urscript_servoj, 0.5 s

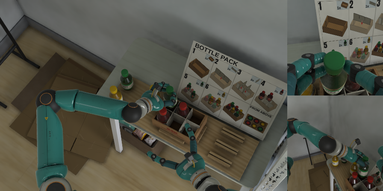R joints 86 58 4 142 85 -76 124, 385 -49 455, 47 85 -24, 88 -48 3, 126, tips 0 -75 146, 12 74 147, -12 74 147. L joints 112 65 -75 117 -137 64 -15, 634 77 235, 79 -23 -57, -29 -96 -1, 22, tips 0 19 145, 12 -20 147, -12 -19 146. Torso joints 382. Camera 2 -255 1768, 34 25 -91, 45 -89 -7
servoj([1.4964, 1.0074, 0.0681, 2.4708, 1.4829, -1.3244, 2.1723]) # right
rq_move(0) # right
set_thumb([0.000, -0.075, 0.146]) # right
set_index([0.012, 0.074, 0.147]) # right
set_middle([-0.012, 0.074, 0.147]) # right
servoj([1.9478, 1.1287, -1.3137, 2.0373, -2.3844, 1.1176, -0.2688]) # left
rq_move(211) # left
set_thumb([0.000, 0.019, 0.145]) # left
set_index([0.012, -0.020, 0.147]) # left
set_middle([-0.012, -0.019, 0.146]) # left
set_torso([0.382])

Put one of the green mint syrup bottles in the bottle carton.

servoj([1.4966, 1.0076, 0.0683, 2.4716, 1.4829, -1.3245, 2.1732]) # right
servoj([1.9070, 1.1130, -1.3256, 2.0357, -2.4355, 1.1120, -0.2517]) # left
rq_move(242) # left
set_thumb([0.000, 0.003, 0.139]) # left
set_index([0.012, -0.006, 0.142]) # left
set_middle([-0.012, -0.007, 0.142]) # left
